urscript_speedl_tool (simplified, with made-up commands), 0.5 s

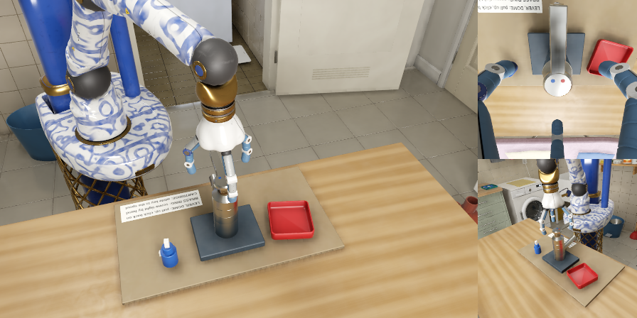R -38 573 598, 2 100 1, 97 -1 -24, 115, tips 0 -66 147, 56 32 147, -56 32 147. Camera 781, -1 67 75, 100 1 0

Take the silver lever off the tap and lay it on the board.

speedl(in_tool([-0.001, 0.000, 0.036, 0.00, 0.00, 0.00]), a=5)
rq_move(112)
set_thumb([0.000, 0.024, 0.000])
set_index([-0.029, -0.016, 0.000])
set_middle([0.029, -0.016, 0.000])
